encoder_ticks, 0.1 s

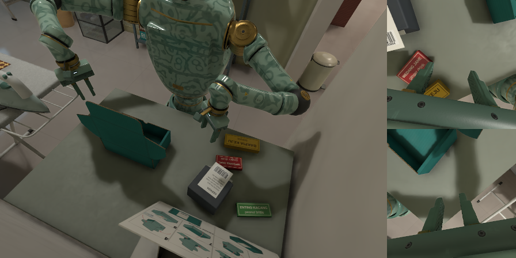R joints 121 56 -107 112 132 -91 24, 477 -232 959, 2 17 -99, 84 -54 -8, 29. L joints 64 60 -50 131 124 -126 67, 406 246 908, 7 -8 -99, -65 -76 2, 64. Torso joints 250. Base. Camera 879 341 1532, -58 -19 -79, -39 92 6
3421,2683,830,3324,3545,1009,2317,29,2782,2726,1481,3543,3457,614,2814,64,250,0,0,2048

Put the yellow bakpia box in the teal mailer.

3418,2694,837,3320,3559,995,2272,29,2662,2858,1589,3582,3448,700,2563,72,250,0,0,2048
